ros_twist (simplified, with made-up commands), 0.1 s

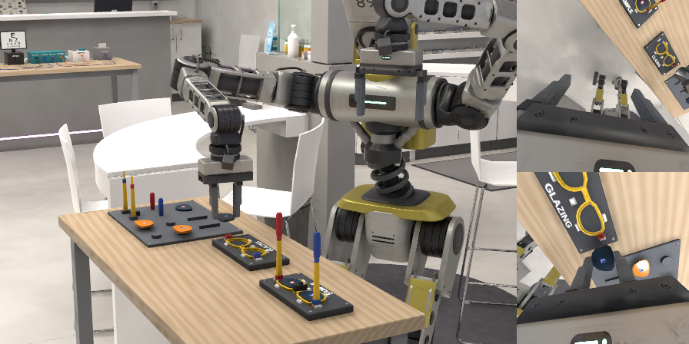R 459 -192 62, -1 -1 -100, 76 -64 0, 39. L 438 174 311, 0 0 -100, 0 -100 0, 110. Camera 1989 790 583, -84 -49 -23, -51 86 0

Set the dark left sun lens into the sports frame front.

right_twist: {linear: {x: 0.143, y: 0.237, z: -0.015}, angular: {x: 0.00, y: 0.01, z: 0.21}}
right_gripper: {position: 0.036}
left_twist: {linear: {x: 0.000, y: 0.000, z: 0.000}, angular: {x: 0.00, y: 0.00, z: 0.00}}
left_gripper: {position: 0.110}
